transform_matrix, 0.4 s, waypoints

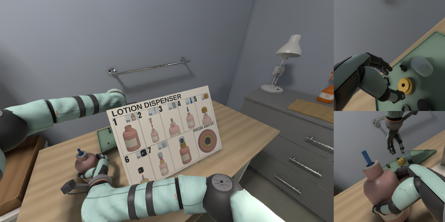R 461 347 63, 18 91 -36, 98 -19 1, 60, tips 13 4 104, 18 76 105, 4 76 106. L 704 339 73, 0 0 -100, -67 -74 0, 50, tips 13 -8 105, 18 -71 105, 4 -71 105. Base. Camera 236 14 463, 83 12 -54, 13 -99 -3
right matrix: 0.061 0.981 0.184 0.461 0.355 -0.194 0.915 0.347 0.933 0.009 -0.360 0.063; gripper: 0.060; thumb: 0.013 0.004 0.104; index: 0.018 0.076 0.105; middle: 0.004 0.076 0.106
left matrix: 0.744 -0.668 0.000 0.704 -0.668 -0.744 -0.001 0.339 0.000 0.001 -1.000 0.073; gripper: 0.050; thumb: 0.013 -0.008 0.105; index: 0.018 -0.071 0.105; middle: 0.004 -0.071 0.105
base: 0.000 0.000 0.000

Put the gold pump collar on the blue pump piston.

right matrix: 0.063 0.981 0.184 0.461 0.354 -0.194 0.915 0.347 0.933 0.008 -0.360 0.063; gripper: 0.045; thumb: 0.016 0.050 0.091; index: 0.017 0.043 0.099; middle: 0.004 0.059 0.103
left matrix: 0.744 -0.668 0.000 0.704 -0.668 -0.744 -0.001 0.340 0.001 0.001 -1.000 0.019; thumb: 0.013 -0.007 0.104; index: 0.018 -0.070 0.105; middle: 0.004 -0.070 0.106
